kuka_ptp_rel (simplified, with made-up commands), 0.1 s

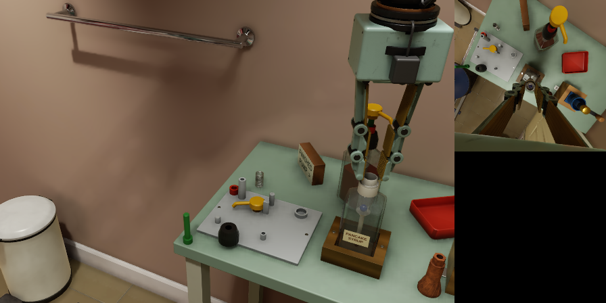R joints -40 58 54 0 68 -73, 821 655 195, 0 0 -100, 93 38 0, 28. Torso joints 164. Camera 872 -13 600, -37 77 -52, 90 43 0

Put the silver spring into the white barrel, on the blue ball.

PTP_REL {A1 -0.31, A2 -0.52, A3 0.29, A4 -0.01, A5 0.24, A6 1.06}
GRIP(34.3)
